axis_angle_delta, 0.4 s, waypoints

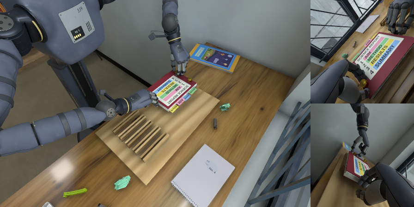R 444 -28 46, 20 46 -87, 34 80 50, 8, tips 15 35 124, 21 58 125, 4 58 125, -12 59 122, -28 61 109. L 469 192 70, -1 0 -100, -85 52 0, 23, tips 15 -27 124, 24 -64 125, 7 -66 125, -10 -41 60, -22 -40 54. Camera 714 -415 630, -33 53 -78, 87 50 -3

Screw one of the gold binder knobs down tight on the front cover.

right position: 0.0 0.0 -0.1; rotation: -0.41 0.19 -0.89 0.8; gripper: 0.9; thumb: 0.0 0.0 0.0; index: 0.0 0.0 0.0; middle: 0.0 -0.1 0.0; little: 0.0 0.0 0.0
left position: 0.3 0.0 -0.1; rotation: 0.01 0.00 1.00 44.5; gripper: 2.3; thumb: 0.0 0.0 0.0; index: 0.0 0.1 0.1; middle: 0.0 -0.1 0.0; ring: 0.0 0.0 0.0; little: 0.0 0.0 0.0
